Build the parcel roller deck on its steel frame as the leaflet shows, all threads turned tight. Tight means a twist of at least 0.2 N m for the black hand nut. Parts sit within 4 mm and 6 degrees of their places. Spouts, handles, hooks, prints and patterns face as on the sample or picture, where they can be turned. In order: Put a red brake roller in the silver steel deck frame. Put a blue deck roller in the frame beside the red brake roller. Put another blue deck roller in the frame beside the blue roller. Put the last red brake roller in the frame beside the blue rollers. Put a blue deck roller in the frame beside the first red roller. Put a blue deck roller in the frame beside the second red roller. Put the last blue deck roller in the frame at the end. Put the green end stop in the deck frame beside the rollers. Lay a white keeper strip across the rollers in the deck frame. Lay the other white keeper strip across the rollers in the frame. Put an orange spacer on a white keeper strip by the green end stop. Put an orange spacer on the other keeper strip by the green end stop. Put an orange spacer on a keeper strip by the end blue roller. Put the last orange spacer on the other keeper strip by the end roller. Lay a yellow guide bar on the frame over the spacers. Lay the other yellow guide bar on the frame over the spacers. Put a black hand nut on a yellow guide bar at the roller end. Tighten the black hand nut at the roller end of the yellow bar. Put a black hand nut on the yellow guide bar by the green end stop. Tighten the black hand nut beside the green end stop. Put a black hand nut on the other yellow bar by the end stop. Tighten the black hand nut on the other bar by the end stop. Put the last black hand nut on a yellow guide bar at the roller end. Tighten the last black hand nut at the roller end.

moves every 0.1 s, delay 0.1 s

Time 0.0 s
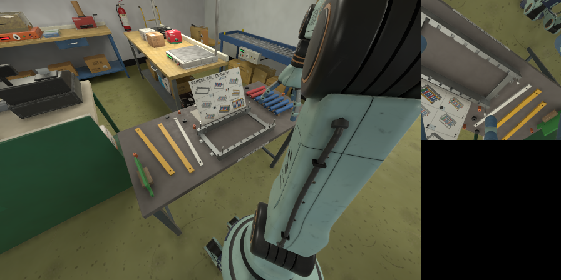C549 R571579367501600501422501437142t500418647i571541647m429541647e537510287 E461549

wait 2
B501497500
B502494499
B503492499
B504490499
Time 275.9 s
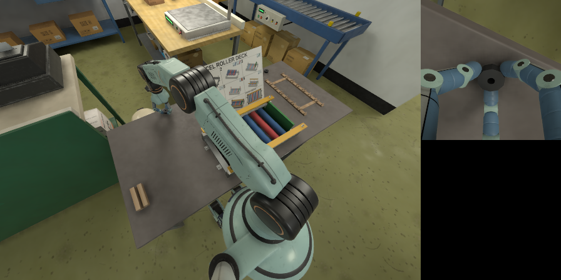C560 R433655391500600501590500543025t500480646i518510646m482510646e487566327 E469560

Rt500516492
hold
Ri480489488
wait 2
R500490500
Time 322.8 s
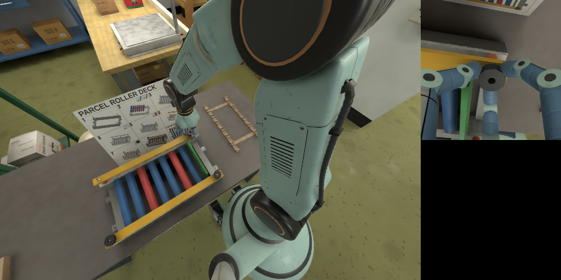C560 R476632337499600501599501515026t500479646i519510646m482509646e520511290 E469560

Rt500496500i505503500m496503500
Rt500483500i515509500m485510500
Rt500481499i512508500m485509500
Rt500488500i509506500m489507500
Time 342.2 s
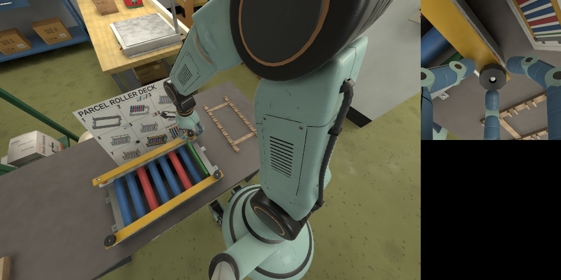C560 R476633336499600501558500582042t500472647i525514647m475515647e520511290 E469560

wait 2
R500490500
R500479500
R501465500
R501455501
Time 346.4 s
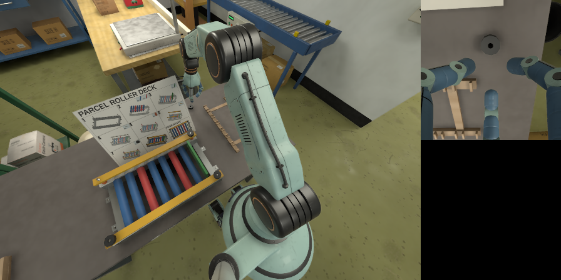C560 R474638401493600497502503600042t500472647i525514647m475515647e511544330 E469560

R498506499
R495513498
R493521496
R491526494
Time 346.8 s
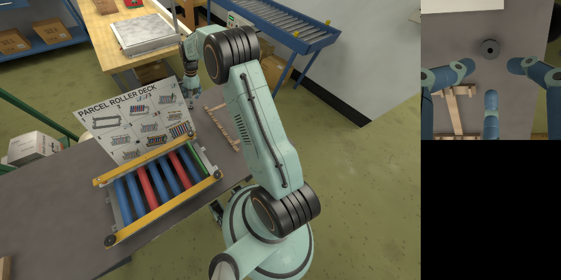C560 R472645400493600497502503600042t500472647i525514647m475515647e510546331 E469560

R492526495
R495522497
R498516499
R499512500
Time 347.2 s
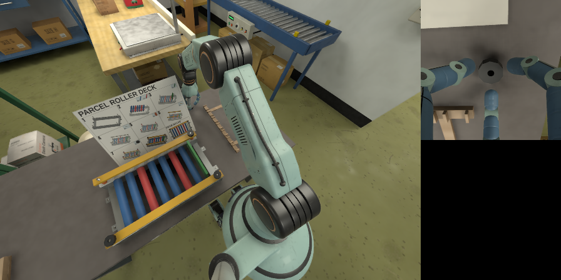C560 R470653399493600497502503600042t500472647i525514647m475515647e508550332 E469560

R500507500
hold
hold
Rt500505500i495498500m504497500
hold
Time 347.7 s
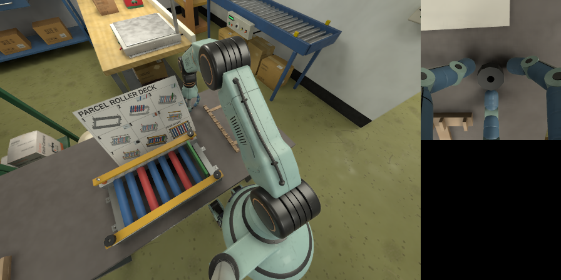C560 R470655399493600497502503600042t500472647i525514647m476515647e507551333 E469560

Rt500505500i495497500m504497500
Rt500505500i496497500m504497500
Rt500505500i496497500m504497500
Rt500505500i495497500m504497500
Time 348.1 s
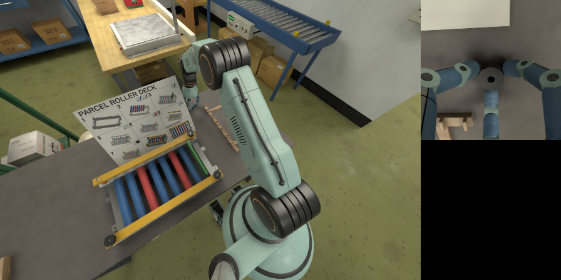C560 R470655399493600497502503600029t500478647i520511647m480511647e507551333 E469560

Rt500501499i498499499m501499499
Rt500507496i490494495m509495495
Rt500514493i483490490m517490490
Rt500518491i479488487m522488487
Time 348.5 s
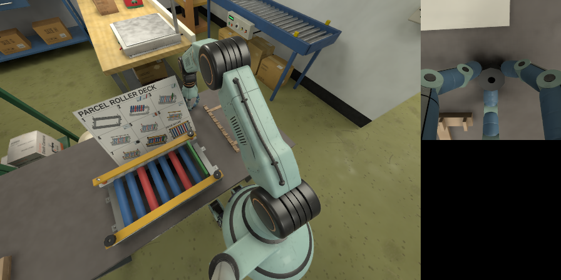C560 R470655399493600497502503600025t500480646i518510646m482510646e507551333 E469560

Rt500516492m521488488
hold
Ri480489489
Rt500515493
hold
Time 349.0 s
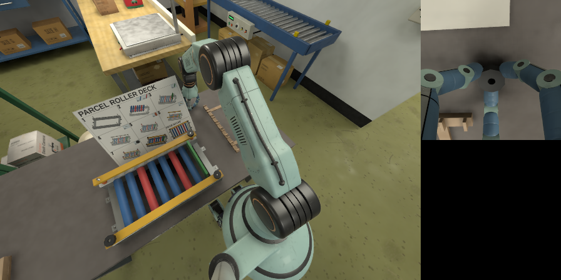C560 R470655399493600497502503600024t500481646i517510646m482511646e507551333 E469560

R500498500
R501490500
R504482501
R519479507
R535481513
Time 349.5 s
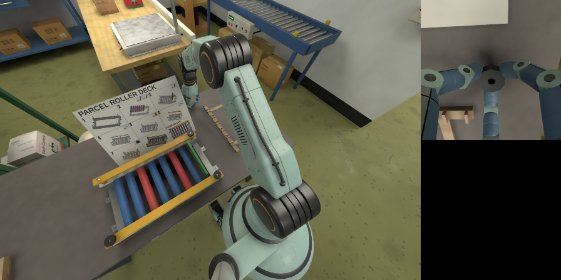C560 R474649400493600497502503600024t500481646i517510646m482511646e510548332 E469560

R546485514500499500500
R550489508500498500500
R546483496500495499500
R541475483500492499500
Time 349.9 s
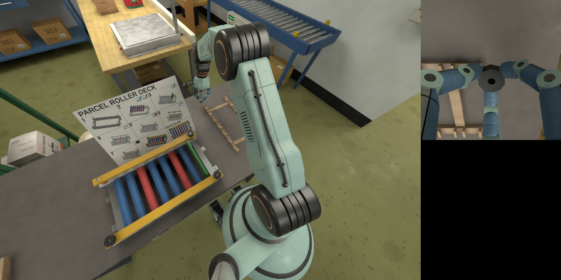C560 R492643403493600497500503600024t500481646i517510646m482511646e520541331 E469560

R532469472500490499500i480490489m521487488
R523467465500487499500
R508470459500483499500
R494474455499479499500
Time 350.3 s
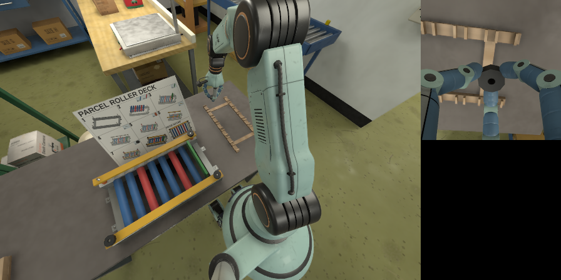C560 R504630391494600497482502598024t500481646i517510646m482510646e526525317 E469560

R481480454499476499500
R471486456500474499500
R465491458500473499500
R462495461500474499500
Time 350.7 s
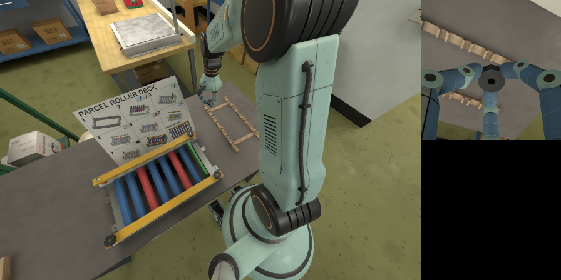C560 R495622371497600496448502585024t500481646i517510646m482510646e523516303 E469560

R459497463500474500500
R458498464500475500500
R457499464500475500500
R458499465500475500500
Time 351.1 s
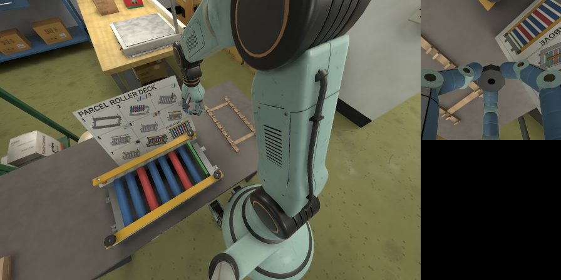C560 R477621355500600496419502559024t500481646i517510646m482510646e519514296 E469560

R458500466500475501500
R457500465500476501500
R458500466500476501500
R458500466500475501500
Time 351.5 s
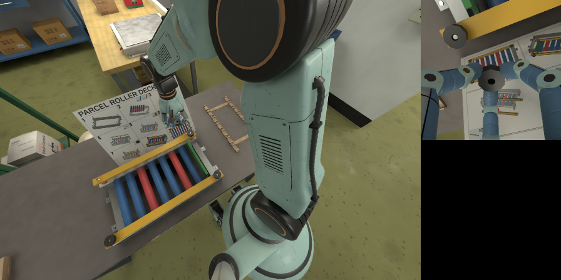C560 R458621340501600498403502525024t500481646i517510646m482510646e512514292 E469560

R458500465500475500500
R458500466500476501500
R458500466500476501500
R458500465500475501500
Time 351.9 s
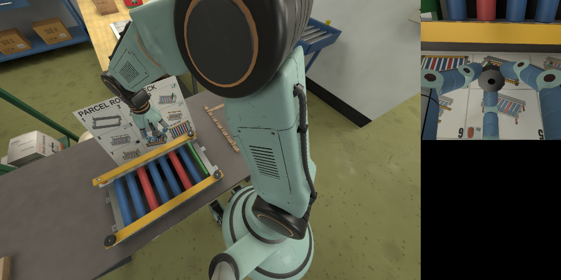C560 R440621324502600499401502487024t500481646i517510646m482510646e503517289 E469560

R458500465500475501500
R457500465500475501500
R458500466500475501500
R458501466499475501500
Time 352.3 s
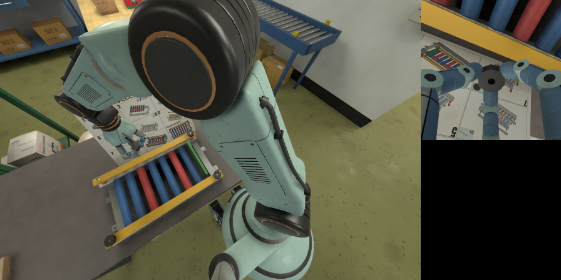C560 R418621307502600501416502446024t500481646i517510646m482510646e492522285 E469560

R458501466499475502500
R458500466500476502500i480491489m522488487
R460500467500477501500
R462500469500478501500
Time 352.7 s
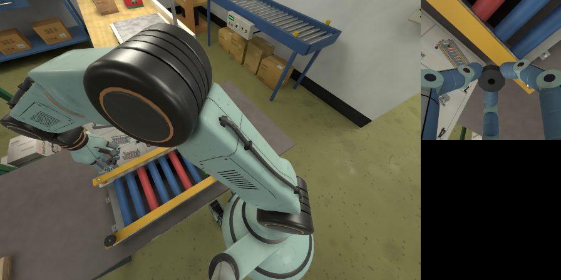C560 R400621292501600501441501419024t500481646i517510646m482510646e480531279 E469560

R470500476500482502500
R480500483499488501500
R491500492499494501500
hold
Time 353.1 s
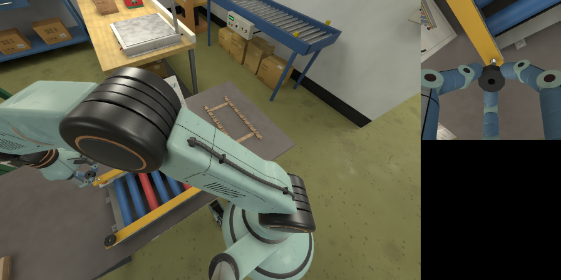C560 R390621285500600500458500409024t500481646i517510646m482510646e474536276 E469560

R500500500
hold
R500502500
R500507501501500498500
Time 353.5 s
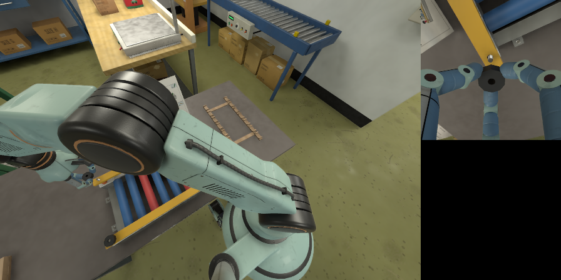C560 R390621284499600500458500409024t500481646i517510646m482510646e474536276 E469560

R500514501501500497500
R500517501501500497500
R501516501501500497500
R501509500
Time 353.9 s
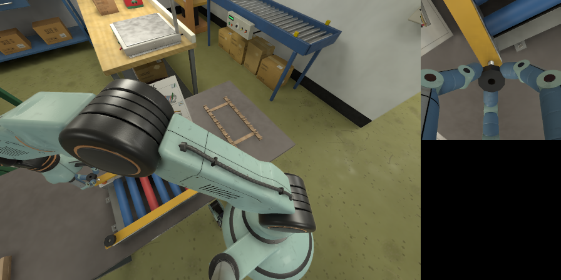C560 R390628285504600502458503409024t500481646i517510646m482510646e471540276 E469560

R500503500
hold
hold
hold
R500502500
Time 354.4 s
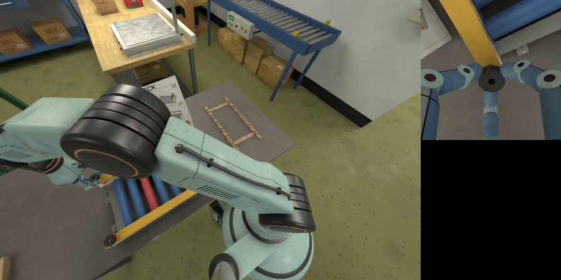C560 R390629285504600502458503409024t500481646i517510646m482510646e470541276 E469560

R500504500
R500506500
R500506500
R500504500
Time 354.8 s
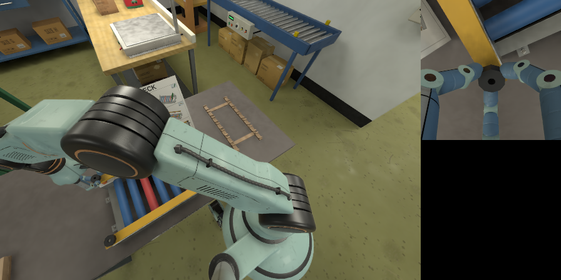C560 R390631285504600502458503409024t500481646i517510646m482510646e470542276 E469560

R500502500
hold
hold
R500501500500506499500
R499501500501514500500
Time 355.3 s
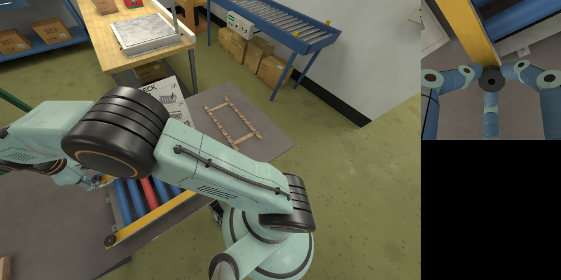C560 R390631285504600502455503411024t500481646i517510646m482511646e469542276 E469560

R499501500502530500500
R500501500502546501500
R499501500503553501500
R499501500503555501500
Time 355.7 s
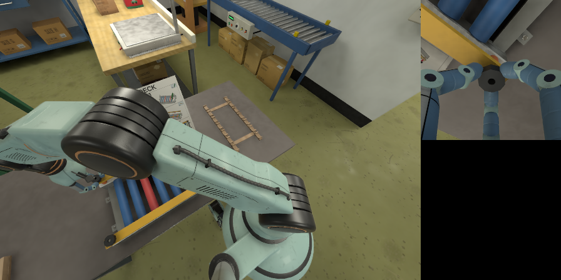C560 R390631285504600502412505453024t500481646i517510646m482511646e469542276 E469560

R499501500503555501500
R500501501502554501500
R500501501503554501500
R500501501503554500500
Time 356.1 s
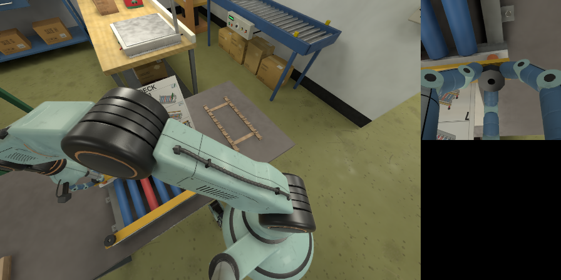C560 R390631284504600502409503542024t500481646i517510645m482511646e469542276 E469560

R500501501503554500500
R500501502503555501500
R500501502503555501500
R501501502503555500500t499515493i480492490m522487486
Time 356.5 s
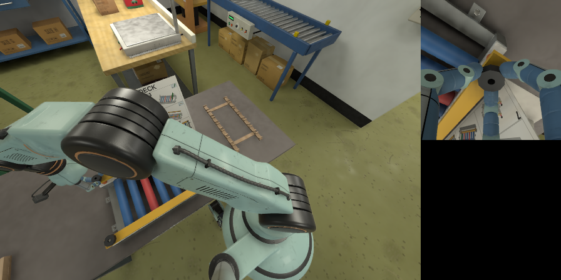C560 R390631284504600501461500592024t500481646i517510645m482511646e469542276 E469560

R501501502503554500500
R501501502503551500500t499511495i484494493m517490490
R501501502502531500500t500504498i495498498m506496497
R502501501501511500500t500499500i501500500m499501500
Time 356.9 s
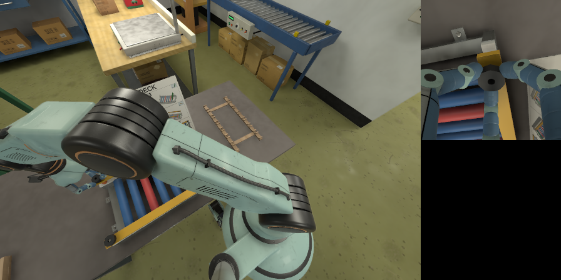C560 R390631285504600501527498596025t500480646i518509645m482510646e469542276 E469560

Rt500497500i503502500m497502500
R501501501t500496500i504503500m496503500
Rt500483500i514510500m486508500
Rt500481500i514510501m488507501
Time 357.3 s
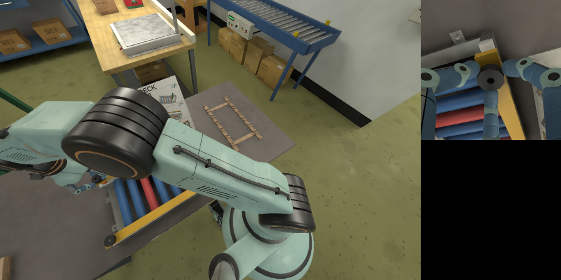C560 R390632285504600501529497596037t500474646i523513646m477514646e469542276 E469560

Rt500486501i510506501
Rt500496500
Rt500501500m498501500
Rt500502500
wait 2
R496498514500500503500
